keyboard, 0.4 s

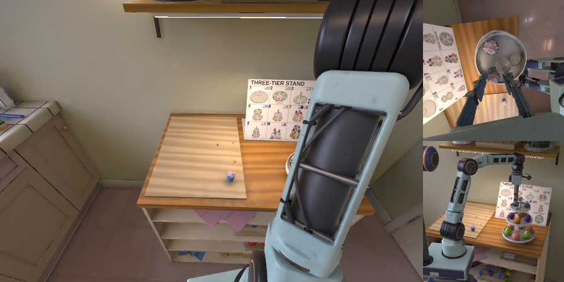R 387 328 468, 0 100 0, 12 1 -99, 45. Base. Camera 620, 0 67 74, 100 0 0

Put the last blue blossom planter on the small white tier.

> a16 r27 s3 q1
